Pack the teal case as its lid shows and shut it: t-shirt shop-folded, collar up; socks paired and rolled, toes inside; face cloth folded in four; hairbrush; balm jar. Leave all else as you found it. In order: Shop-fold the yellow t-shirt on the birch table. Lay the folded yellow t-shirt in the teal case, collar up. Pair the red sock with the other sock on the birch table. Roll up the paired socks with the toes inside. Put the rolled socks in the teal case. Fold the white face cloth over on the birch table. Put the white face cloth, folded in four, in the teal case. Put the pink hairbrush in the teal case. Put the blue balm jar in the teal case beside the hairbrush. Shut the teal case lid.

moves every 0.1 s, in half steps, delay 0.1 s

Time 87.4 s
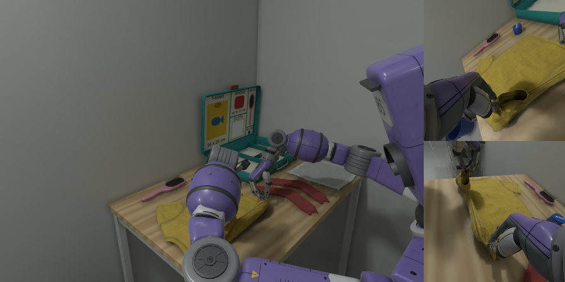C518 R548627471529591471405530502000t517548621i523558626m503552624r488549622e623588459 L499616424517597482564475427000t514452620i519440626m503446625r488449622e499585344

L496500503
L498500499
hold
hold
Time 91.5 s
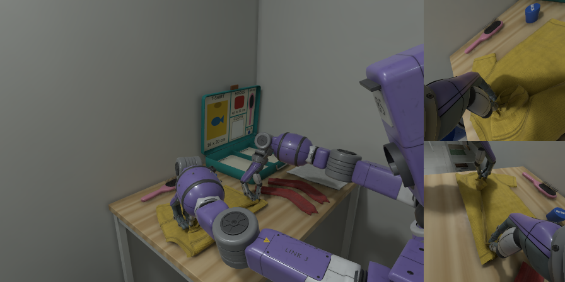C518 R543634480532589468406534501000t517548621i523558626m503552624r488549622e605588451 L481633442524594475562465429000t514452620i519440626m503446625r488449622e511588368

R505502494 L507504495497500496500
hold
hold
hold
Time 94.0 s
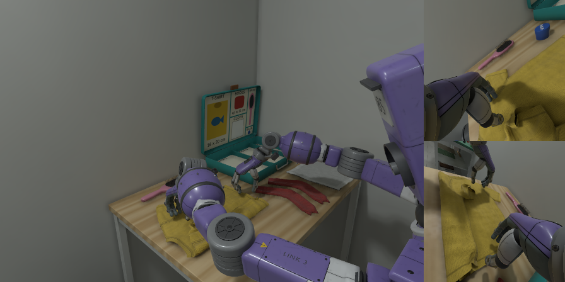C518 R533629489504600496400504506040t515519624i521574625m504574625r488574622e618589457 L473629451503600496566495425038t515480624i521426625m504426625r488425622e509589363

R492474507509502509500 L493472505509500509500
R493470505509500509500 L494470504508500506500
R496466504507500508500 L496468504508500506500
R496466503506500505500 L496468503507500508500
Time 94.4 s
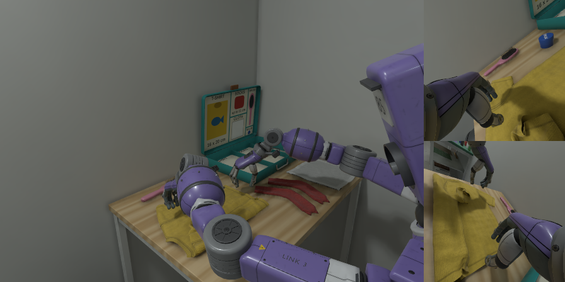C518 R531623491497600503400497506040t515519624i521574625m504574625r488574622e621588458 L471623452498600503566503425039t515480624i521426625m504426625r488425622e507588361

R496470503506500505500 L500470500505500507500
R497480501504500504500 L500482500
L500494500502500501500
hold
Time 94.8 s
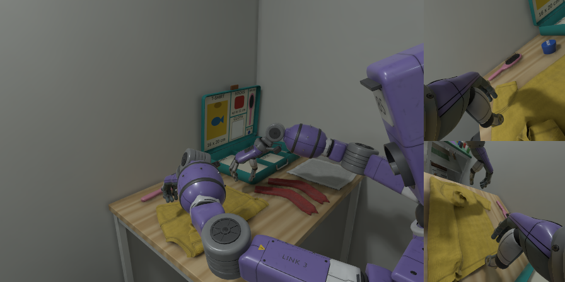C518 R530617491494600506400493506040t515519624i521574625m504574625r488574622e622586458 L471618453494600506566509425039t515480624i521426625m504426625r488425622e506586359

hold
B501500500
B509500500
B524500500
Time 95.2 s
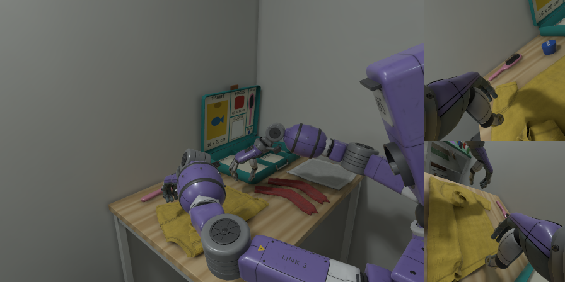C518 R530617492494600506400493506040t515519624i521574625m504574625r488574622e622586458 L470618453494600507566509425039t515480624i521426625m504426625r488425622e506586359

B540500500
B549500500
B551500500
B543500500
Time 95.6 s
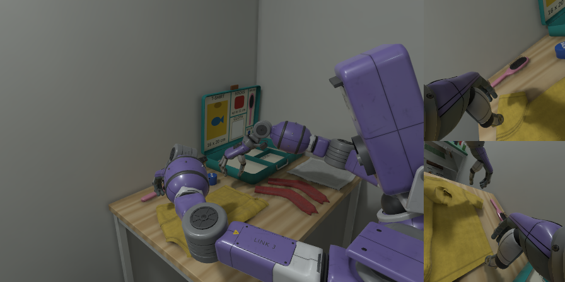C518 R516618507494600506400494506040t515519624i521574625m504574625r488574622e609586473 L457618468494600506566509425039t515480624i521426625m504426625r488425622e492586374

B530500500
B512500500
hold
hold
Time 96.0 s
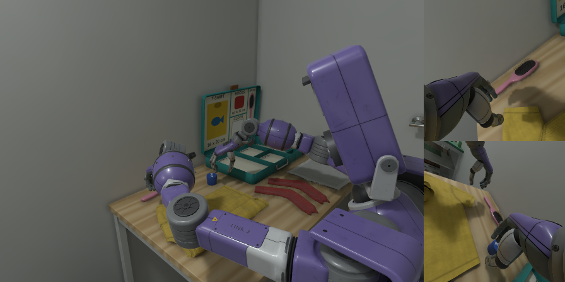C518 R511618513494600506400494506040t515519624i521574625m504574625r488574622e603586479 L452618474494600506566509425039t515480624i521426625m504426625r488425622e487586380

hold
hold
hold
hold
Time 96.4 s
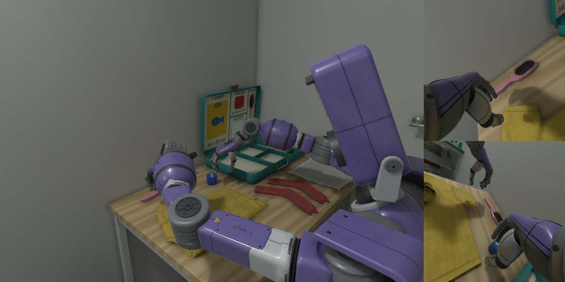C518 R511618512494600506400494506040t515519624i521574625m504574625r488574622e604586479 L452618474494600506566509425039t515480624i521426625m504426625r488425622e487586380

R502500496500508500500t500501500 L500506500
R503502495498514499500i500499500m500499500 L499512502498500499500r500501500
R503502495496518498500 L499516502497500496500
R503504495496520498500t500501500r500499500 L502514501497500496500t500499500i500501500m500501500
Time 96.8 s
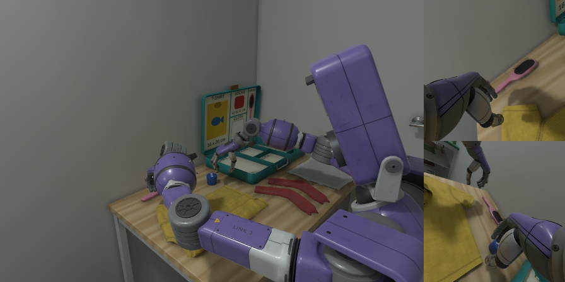C518 R512618512495600506401494513039t515520624i521574625m504574625r488574622e605586479 L452619474494600506566508425039t515480624i521426625m504426625r488426622e487587380

R501506494498522499500 L502516501
R501508494498524499500 L499518502496500498500i500501500m500501500r500501500
R503510495496526498500i500499500m500499500 L499520502t501496499i500501500
R503514495496526498500i499500500m499500500r500499500 L499518502497500496500t500499500m500501500r500501500
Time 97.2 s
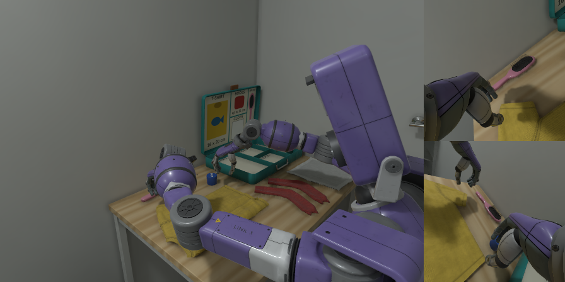C518 R512620510497600504406496532037t515521624i521573625m504573625r488573622e607585480 L452624474496600503566505425036t515478624i521427625m504427625r488427622e488588382

R502516492496526498500t501505500i500498500m500499500 L499520502497500496500t500497500r500501500
R501518494496528498500t500501500m500499500 L499522502497500496500t500493499i500503500m500502500r500501500
R503522495496528498500t500504500i500497500m500498500 L502524501497500496500t500499500i500501500m500500501
R501522494496528498500t500499500i501500500m500500501r500499500e494496499 L500522500497500496500t500503500m500501500
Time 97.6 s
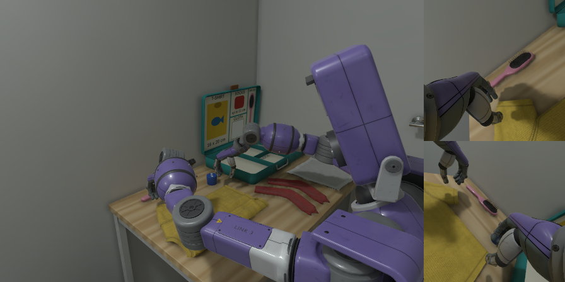C518 R513623509499600502413498549034t515523624i521571625m504572625r488573622e607586480 L452628474499600501566502425029t515473624i521429625m504429625r488428622e489589383

R500522496496528498500i500501500m500499500 L500520500t500504501
R499522497496526498500i500501500 L500520500
R501528498498522499500 L500520500
R499530497500518500500 L500518500
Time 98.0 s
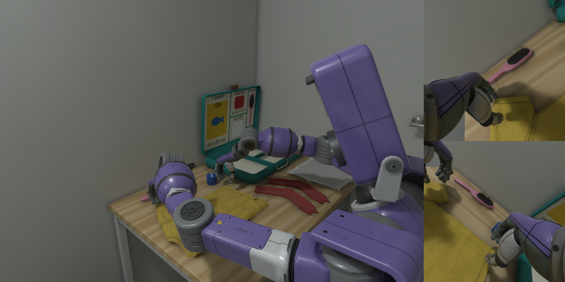C518 R513629508500600500426500567034t515522624i521571625m504571625r488572622e606586480 L452633474500600500566500425033t515477625i521429625m504429625r488428622e490592384

R499530497500512500500 L500516500
R501530498500508500500 L500516500
R500528500 L500514500
R500524500 L500512500
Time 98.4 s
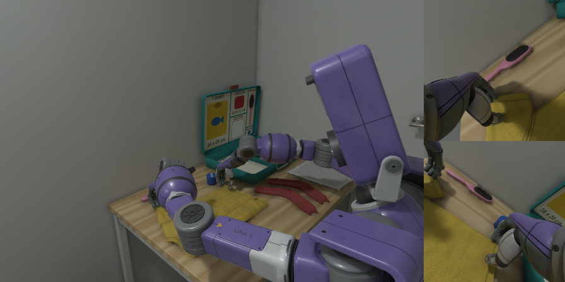C518 R513635508500600500430500572034t515522624i521571625m504571625r488572622e605589480 L452636474500600501566500425033t515477625i521429625m504429625r488428622e490593384

R500514500 L500508500
hold
R500504500
hold
Rt500502500i500497500m500498500r500497500 Lt500498500i500502501m500502501r500503500
R504502497t500506499r500494500 L501502498t500495499i500502500m500501500r500506500
